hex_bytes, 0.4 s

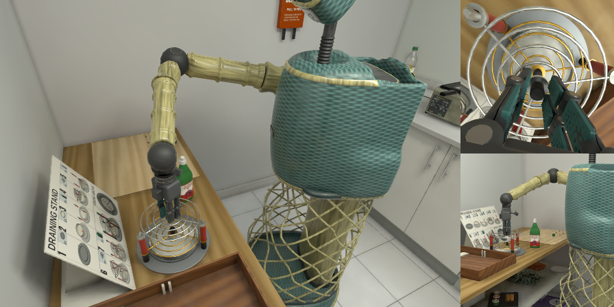R -190 692 683, 0 100 0, 78 0 -62, 27. Base. Camera 845, 1 55 84, 100 -2 0

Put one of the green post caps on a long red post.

8007FB795800800800B58800800800
